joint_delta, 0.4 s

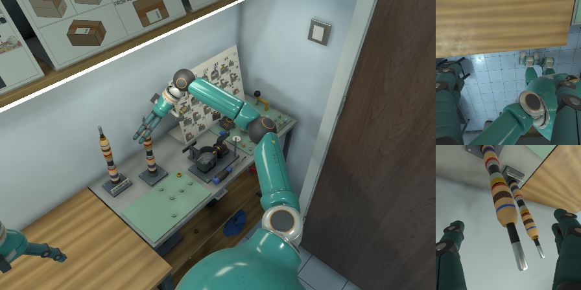R joints 120 66 -60 68 112 -77 -97, 679 -162 256, 31 55 -77, -68 70 22, 126, tips 0 -75 146, 12 73 147, -12 73 147. L joints 54 141 15 97 -32 115 -57, 293 328 396, 0 0 -100, 0 -100 0, 126, tips 0 75 145, 12 -74 147, -12 -74 147. Torso joints 353. Base. Camera -176 228 1058, 55 -46 -70, -64 -77 1

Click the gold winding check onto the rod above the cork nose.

R477553518551514495500480t500514500i500487499m500487499
